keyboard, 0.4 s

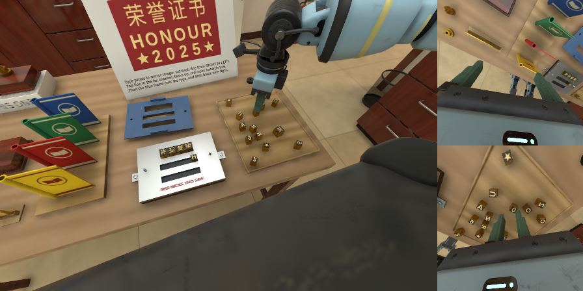R 120 358 366, 0 100 0, 37 0 93, 23. L -437 188 104, 0 100 0, 85 0 53, 110. Base. Head -20 58. Camera 421, 0 85 53, 100 0 0

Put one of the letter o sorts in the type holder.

R> d57 f2 w48 e11
